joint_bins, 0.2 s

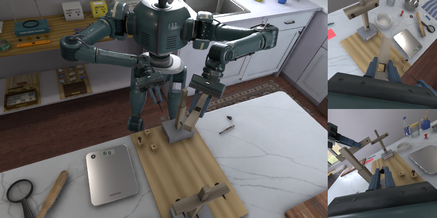R joints 93 24 -105 128 2 -75 115, 472 41 182, 88 44 -19, 39 -89 -24, 13. L joints 120 47 -104 96 -86 62 28, 581 186 260, 56 -23 -79, -39 -92 -1, 28. Torso joints 418. Base. Camera 1084 87 817, -67 -2 -75, -10 99 6

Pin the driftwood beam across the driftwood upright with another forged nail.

119 121 118 137 76 101 140 17 130 134 148 129 167 141 67 43 126 128 128 128
